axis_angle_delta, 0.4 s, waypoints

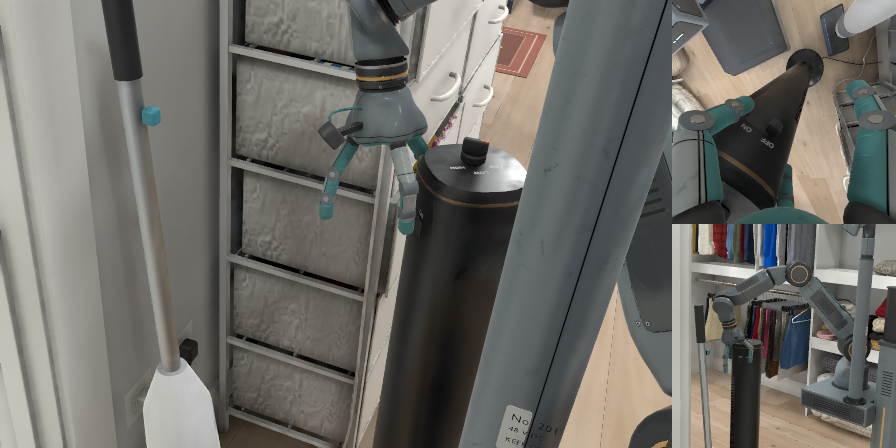R 389 354 836, -12 -24 -96, 78 57 -24, 128, tips 0 -46 147, 71 41 146, -74 47 144. Camera -380 174 1313, 80 26 -54, 36 -93 8

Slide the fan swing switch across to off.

position: 0.4 1.8 8.8; rotation: 0.87 -0.47 -0.13 5.3; gripper: 14.2; thumb: 0.0 -3.6 -0.1; index: 0.0 0.0 0.0; middle: 0.4 -0.8 0.3
